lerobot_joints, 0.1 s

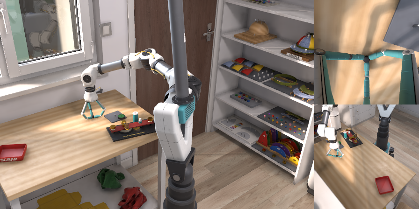R joints 102 42 -116 62 -75 72 60, 680 -300 760, 0 1 -100, -74 67 1, 13, tips 0 -13 167, 12 6 166, -10 7 166. Torso joints 258. Base. Camera -387 1154 1854, 36 -80 -49, -91 -41 1
{"j1.pos": 101.9, "j2.pos": 41.5, "j3.pos": -116.2, "j4.pos": 62.4, "j5.pos": -75.4, "j6.pos": 71.6, "j7.pos": 59.9, "grip.pos": 7, "thumb_x.pos": 0.0, "thumb_y.pos": -13.1, "thumb_z.pos": 167.2, "index_x.pos": 11.7, "index_y.pos": 6.1, "index_z.pos": 166.4, "middle_x.pos": -10.0, "middle_y.pos": 6.7, "middle_z.pos": 166.0, "t1.pos": 258.1, "forward.pos": 0.0, "left.pos": 0.0, "turn_left.pos": 0.0}

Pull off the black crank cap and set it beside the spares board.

{"j1.pos": 101.8, "j2.pos": 41.5, "j3.pos": -116.2, "j4.pos": 62.3, "j5.pos": -75.4, "j6.pos": 71.6, "j7.pos": 59.9, "grip.pos": 6, "thumb_x.pos": 0.0, "thumb_y.pos": -13.7, "thumb_z.pos": 167.7, "index_x.pos": 11.7, "index_y.pos": 6.2, "index_z.pos": 166.5, "middle_x.pos": -10.6, "middle_y.pos": 6.2, "middle_z.pos": 166.0, "t1.pos": 258.0, "forward.pos": -0.1, "left.pos": 0.0, "turn_left.pos": 0.0}
